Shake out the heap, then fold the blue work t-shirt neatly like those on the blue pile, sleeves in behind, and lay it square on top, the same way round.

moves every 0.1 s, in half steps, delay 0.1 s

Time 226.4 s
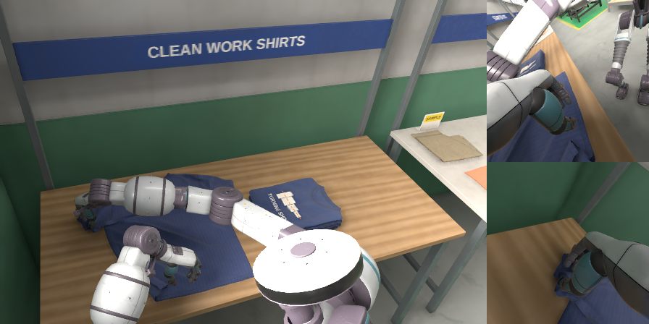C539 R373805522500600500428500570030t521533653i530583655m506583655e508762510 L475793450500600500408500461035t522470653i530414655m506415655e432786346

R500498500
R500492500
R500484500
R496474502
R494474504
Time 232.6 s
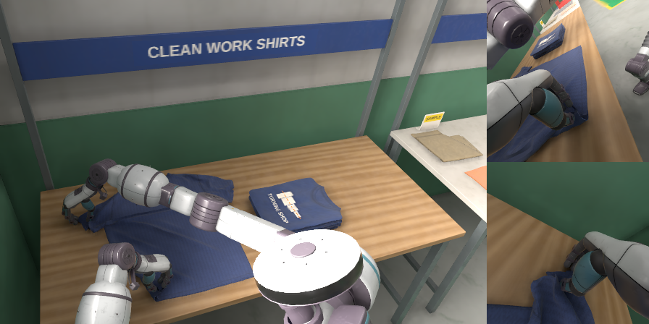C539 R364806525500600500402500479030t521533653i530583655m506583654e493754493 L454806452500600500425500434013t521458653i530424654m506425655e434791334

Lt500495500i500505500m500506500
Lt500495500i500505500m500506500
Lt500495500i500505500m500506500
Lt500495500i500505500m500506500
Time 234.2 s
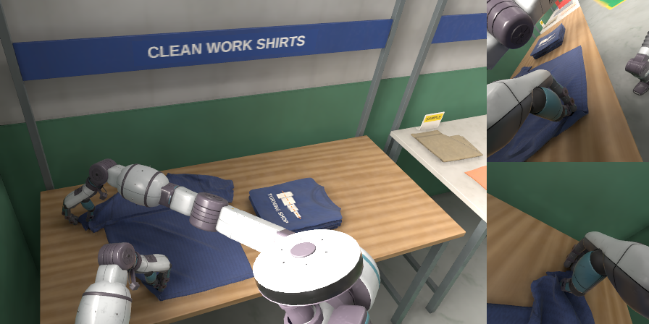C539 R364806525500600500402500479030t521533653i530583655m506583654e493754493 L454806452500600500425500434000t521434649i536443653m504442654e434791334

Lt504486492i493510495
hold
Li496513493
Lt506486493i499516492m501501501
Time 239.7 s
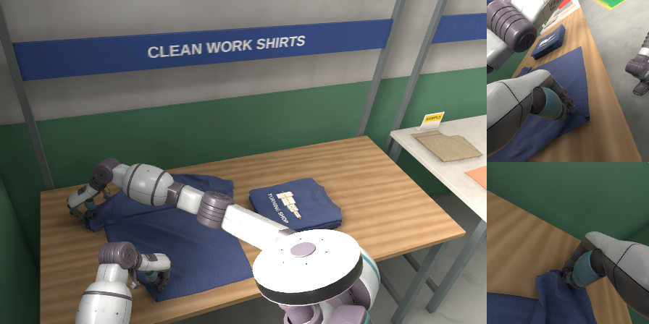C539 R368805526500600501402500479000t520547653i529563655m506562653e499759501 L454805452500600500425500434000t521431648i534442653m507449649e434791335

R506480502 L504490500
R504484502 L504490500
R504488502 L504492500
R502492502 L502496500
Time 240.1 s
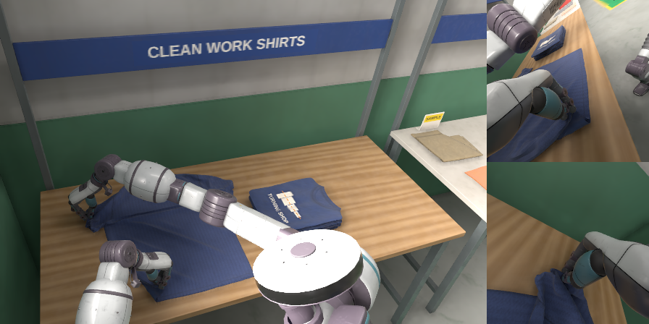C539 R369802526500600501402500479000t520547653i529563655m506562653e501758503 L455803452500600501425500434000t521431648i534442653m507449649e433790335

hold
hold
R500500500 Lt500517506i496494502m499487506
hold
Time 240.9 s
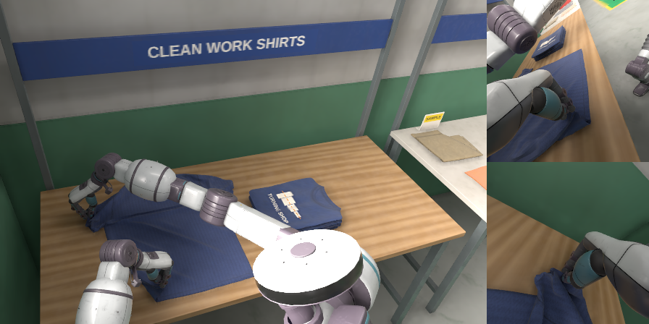C539 R369800526500600500402500479000t520547653i529563655m506562653e501758504 L455802452500600500425500434000t520431647i532439654m507449647e433790335

Lt499516504i501497501m497486507
Lt499515504
Lt498514504i501496502m496486508
Lt498514503i502495502
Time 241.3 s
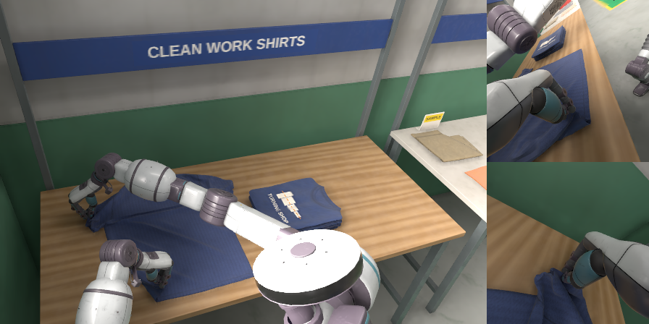C539 R369800527500600500402500479000t520547653i529563655m506562653e501758504 L455802452500600500425500434000t520432645i532441653m507449646e433790335

Lt497514503m495486509
Lt497514504i502496501m495485509
R502492502 L500498500t496513505
R506480504498502504500 L500494498500502500500t496513505i502495501m494484509e496490498
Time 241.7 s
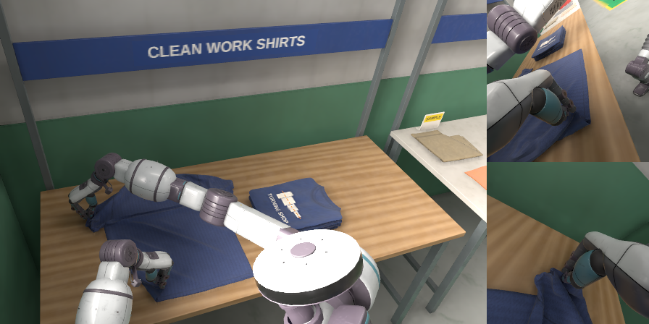C539 R369800526500600500402500479000t520547653i529563655m506562653e501758504 L455802452500600500425500434000t520434645i534441654m507451645e433790335

R511464507497502508500 L502490496500504500500i502495502m493484510
R519452511497502512500 L504486494500506500500t495514506i503494502
R525444512497502512500 L503486492498506500500i503494501m492484510
R531444516497502510500 L503484492498506500500
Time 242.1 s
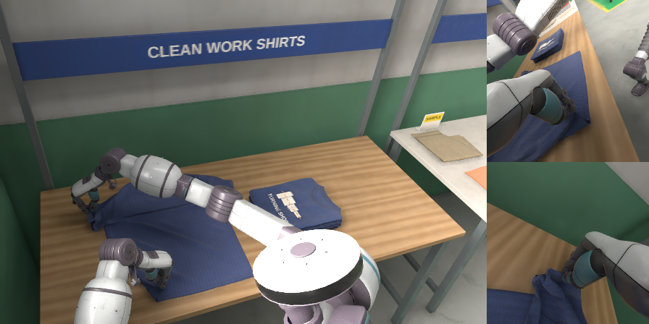C539 R372792528494600499402494480000t520547653i529563655m506562653e506759510 L456800451500600501423500436000t520434646i535440654m507450647e432788335

R535446517497502510500 L504486494498506500500t494515506m492485509
R540450519497502508500e550500546 L502486494500506500500t494515505
R544456521497502508500 L502488494498506500500
R546458522497500508500 L504488494498506502500
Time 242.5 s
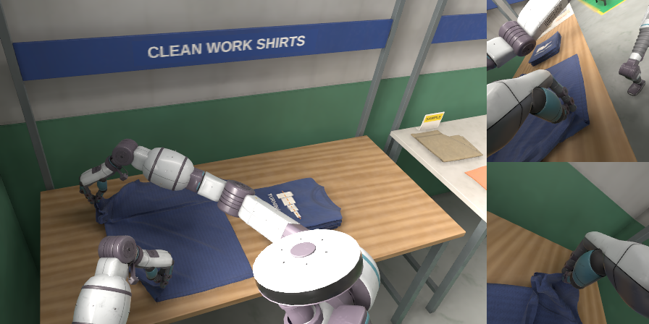C539 R379782531487599498403487482000t520547653i529563655m506562653e517761519 L456797450500600500420500440000t521433646i535439654m506448649e432786335

R548462524499500508500 L504490496498506502500
R550464526498502506500 L504490496498506502500
R552466526496502506500 L504490496496504502500i499500500
R554470526497500508500 L504490496496504504500t499498499i497504499m497502499
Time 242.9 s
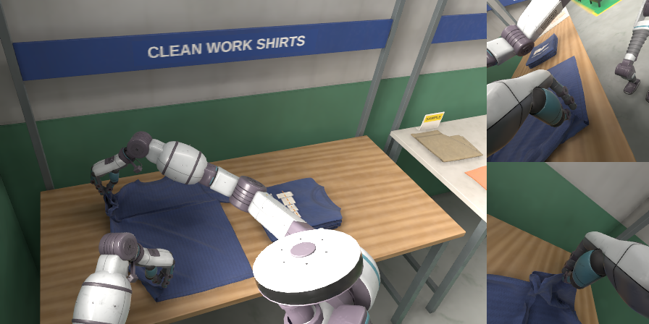C539 R389774536482598498403481483000t520547653i529563655m506562653e528762528 L457795448498600499418498443000t515447650i537435655m502434657e431785336

R556478526497500508500 L502492496498506504500t502485494i496511495m499507496
R556482528499502508500e563510533 L502492496498506504500t505474489i496517492m500510494
R554486526498502506500e559508529 L502492496498506502500i497514493m500510494
R548490524498500506500e554510524 L502494498498504502500t502488495i497503499m500508496
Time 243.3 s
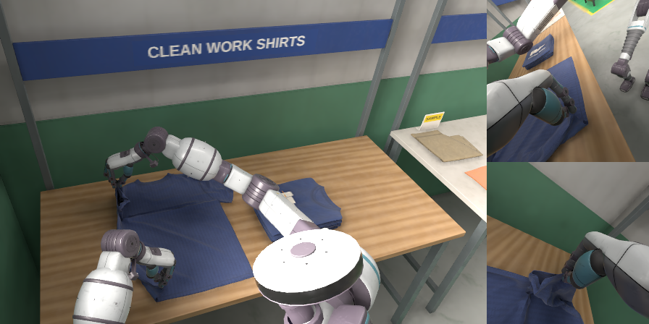C539 R401769541475597497404475484000t520547653i529562655m506562653e540765534 L457793448495600497416495446000t518436647i534446650m502435655e431783338

R540496519496500506500e544510519 L502496498498504502500t500501500i498497502m500505498
R529498514 Lt498509504i498494503m499502500
R519500509 Lt498515505i499492503m499499500
R508500503500500500500 L500500500t498514505
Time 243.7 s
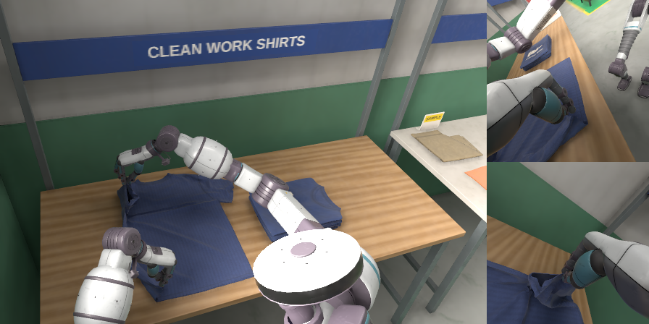C539 R408768545472596496405472484000t520547653i529562655m506562653e550767538 L458792447494600497415493448000t518434646i532442652m502436655e430782339

Lt497514505i501495503m499500500
Lt497513504i502495503
hold
Lt497513504i502495502
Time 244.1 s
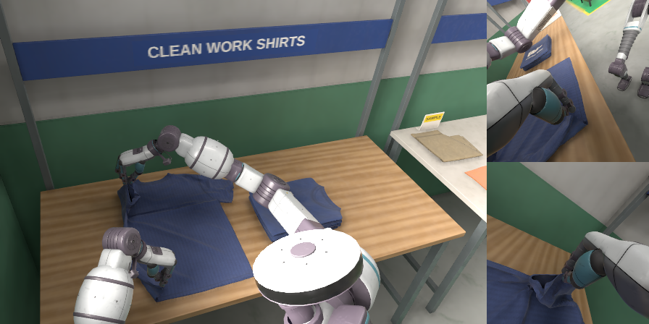C539 R409768545472596496405472484000t520547653i529562655m506562653e551767539 L458792447494600497415493448000t518435646i533441654m502436655e430782339

Li502495502
Lt497512504
Li503494501
hold
Lt496511503i503493502
L500500500500498500500t496513503i502493502m499497500
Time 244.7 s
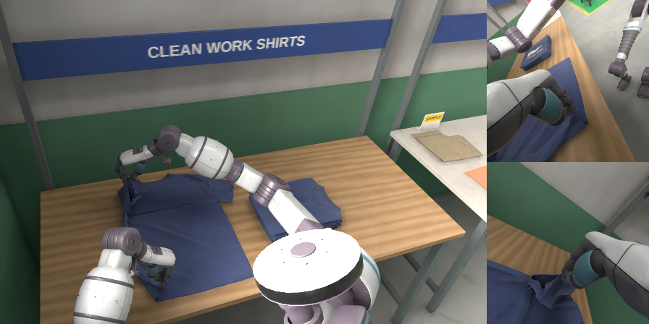C539 R409768545472596496405472484000t520547653i529562655m506562653e551767539 L458792447494600497415493448000t518437646i534440653m502437655e430782339

L498500502500492498500t496518503i501490503m499489501
L496502506502486498500t498523502i500484502m499484500
L495502508504480496500t501521502i499484501m500485500
L495504508504476496500t503514501i498487500m500488499
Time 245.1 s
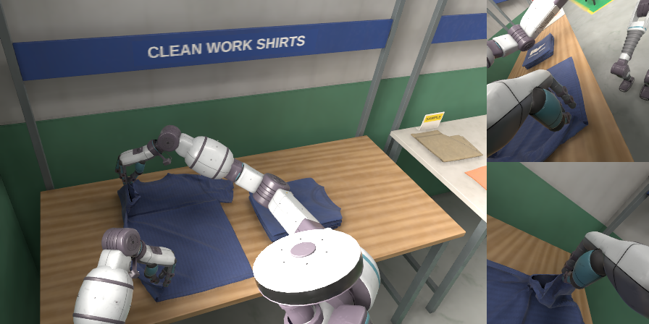C539 R409768545472596496405472484000t520547653i529562655m506562653e551767539 L457792448495600497417494444009t514457650i536427657m501427656e430782338

L495506508504474496500t503506501i498492499m501494499
L495506510504474496500t503501501i498497499m502497500
L495506510504474496500i497499499
L493506511504474498500t502499501i497500499m502499500
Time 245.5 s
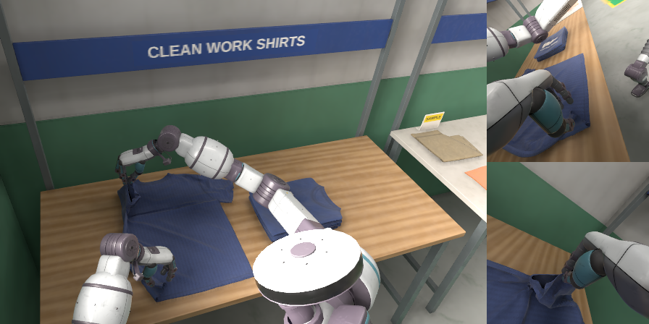C539 R409768545472596496405472484000t520547653i529562655m506562653e551767539 L456793450499600498428498430035t518470652i534415656m502416655e431784335

L493508511502474500500
L493508511502474500500m502500499
L495508512502474500500t501499501i499500500m501500500
L493510511500474500500e501500488
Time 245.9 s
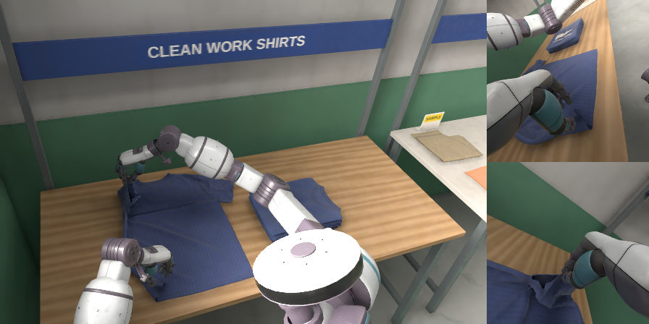C539 R409768545472596496405472484000t520547653i529562655m506562653e551767539 L455795452500600499443500418034t519469653i531415655m505415655e432786332

L495514510500474500500e501500488
L497518508500476502500t502500500i499501499m501500500
L498520504502480502500
L498522500502488500500t501500500
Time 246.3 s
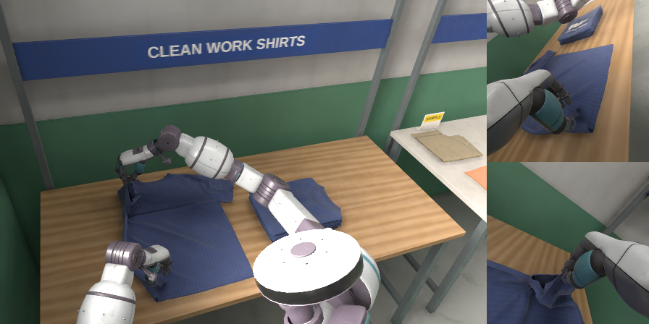C539 R409768545472596496405472484000t520547653i529562655m506562653e551767539 L454797454500600499459499409033t520469653i530415655m505415655e432786330

L500528500500494500500
L500524500
L500512500
hold
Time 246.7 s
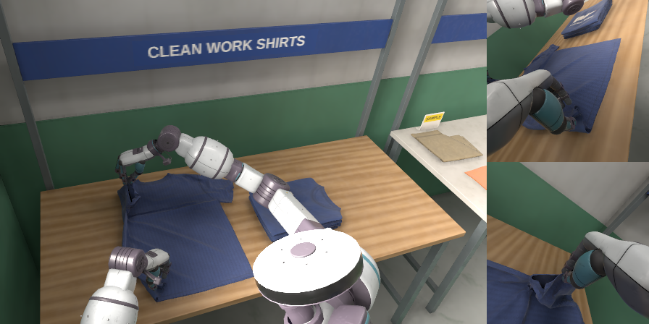C539 R409768545472596496405472484000t520547653i529562655m506562653e551767539 L454802454500600499464499407033t521469653i529416654m506415655e433789328

hold
hold
L502512500
L504524500
L504530498502500500500
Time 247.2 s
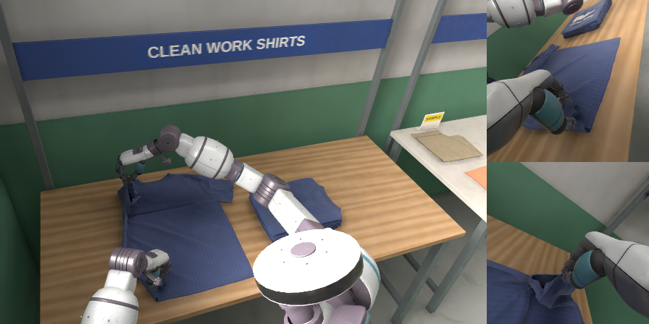C539 R409768545472596496405472484000t520547653i529562655m506562653e551767539 L454803454500600499464499407033t521469653i529416654m506415655e434789328

L502526498
L502516498
hold
L500502500
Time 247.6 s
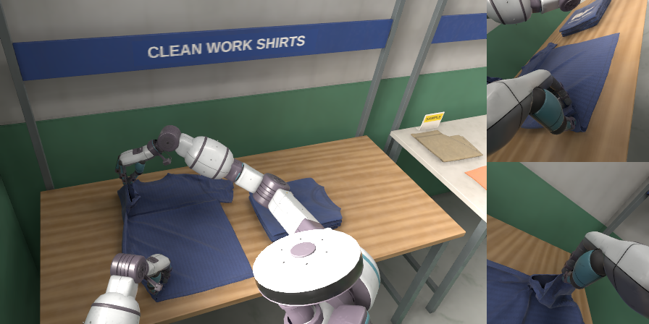C539 R409768545472596496405472484000t520547653i529562655m506562653e551767539 L454808454500600500464500407033t521469653i529416654m506415655e435792326

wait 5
Lt500496500i500502500m500504500
Lt500494500i500504500m500505500
Lm500505500
Lt500495500i500504501m500506500
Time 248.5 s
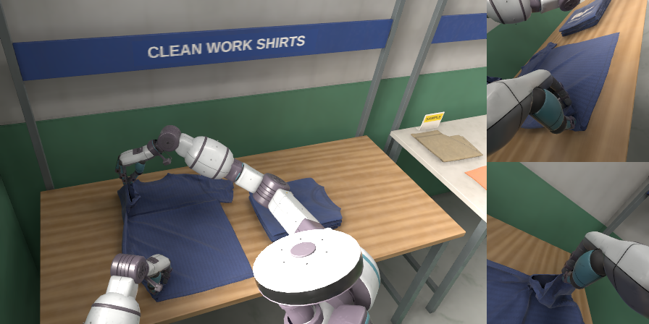C539 R409768545472596496405472484000t520547653i529562655m506562653e551767539 L454809454500600500464500407028t521466653i529417654m506418655e435792326

Lt500495500i500504501m500506500
Lt500495500i500505500m500506500
Lt500495500i500507500m500506500
Lt500495500i500507500m500506500
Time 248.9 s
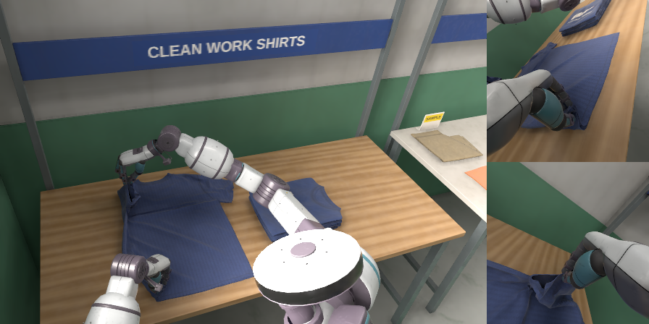C539 R409768545472596496405472484000t520547653i529562655m506562653e551767539 L454809454500600500464500407016t521460654i529422655m506425655e435792326

Lt500494500i500507500m500506500
Lt500494499i500508499m500506499
Lt500494499i500508499m500506499
Lt500494499i500508499m500506499
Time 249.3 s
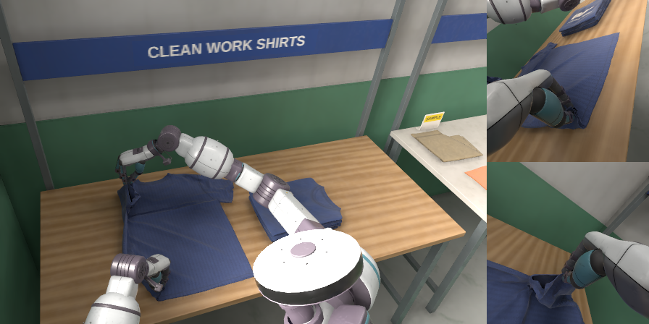C539 R409768545472596496405472484000t520547653i529562655m506562653e551767539 L454809454500600500464500407004t521455654i529430655m506431655e435792326

Lt500499500i500507499m500506500
Li500503499m500506499
Lt501485495i500510496m500505497
Lt502473491i499517493m500508495
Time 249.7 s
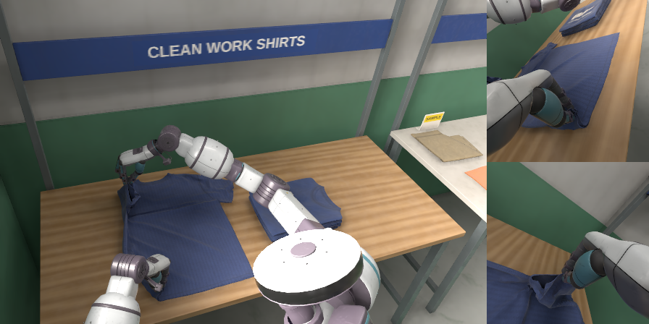C539 R409768545472596496405472484000t520547653i529562655m506562653e551767539 L454808454500600500464500407002t521457654i530434655m506436656e435792326

Lt504464485i499523490m501510493
Lt504465486m501511494
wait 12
L500494500500506500500
L502484498500512500500
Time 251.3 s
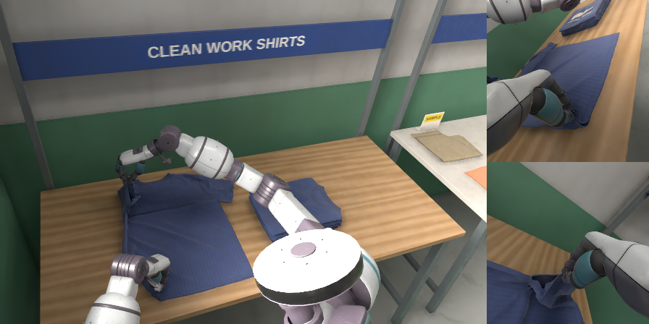C539 R409768545472596496405472484000t520547653i529562655m506562653e551767539 L454808454500600500464500407000t521455654i529435655m505435655e435792326

L502474496500520500500
L504470494500524500500
L504470494498526500500
L504474494496526500500
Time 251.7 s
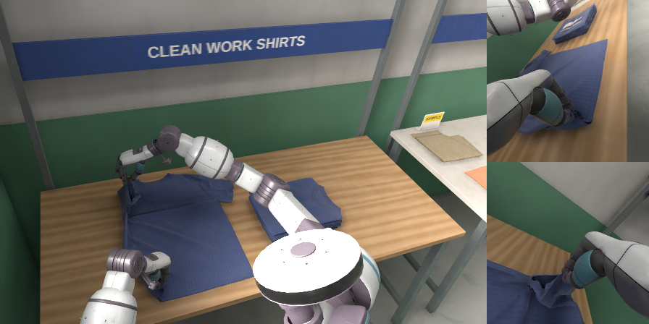C539 R409768545472596496405472484000t520547653i529562655m506562653e551767539 L455803453500600500451500413000t521454654i529435655m505436655e434790328

L503476492496526502500
L505476492498526502500
L505478490496526502500
L505482490496526502500
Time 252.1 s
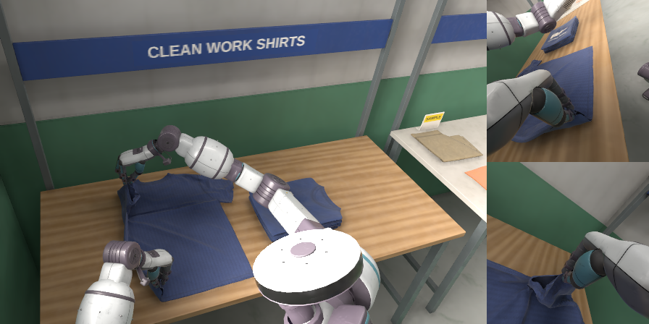C539 R409768545472596496405472484000t520547653i529562655m506562653e551767539 L456798451498600499436498423000t521454654i529435655m505436655e432787331

L505486492496524502500
L505490492498520500500e495488510
L504494494498516500500e494488506
L504496494498510500500
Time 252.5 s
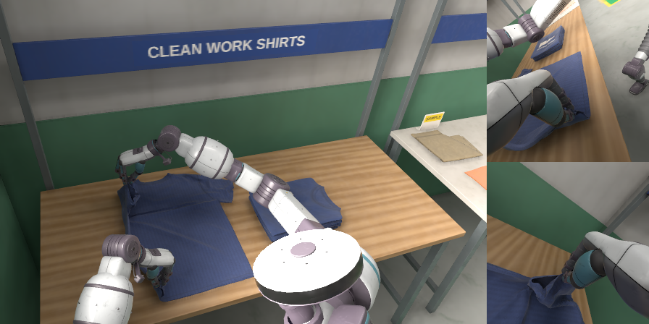C539 R409768545472596496405472484000t520547653i529562655m506562653e551767539 L457796449497600498424496435000t521454654i529435655m505436654e431784335

hold
L502500498498502500500
L500500500
hold
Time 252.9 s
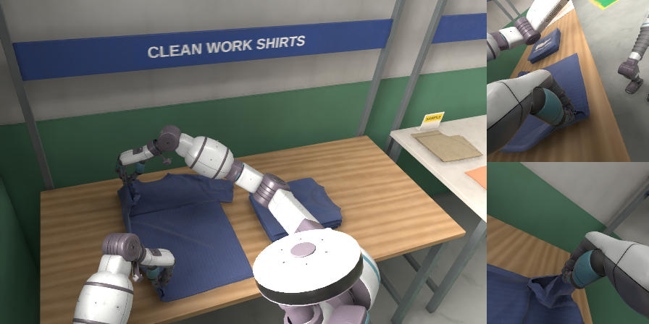C539 R409768545472596496405472484000t520547653i529562655m506562653e551767539 L457795448496600497422495438000t521454654i529435655m505436654e431783335

hold
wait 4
R508500505500500502500 L502500500500502502500
R521500510500500504500 L504500498498506504500
R536504519498500506500 L506500496496508506500
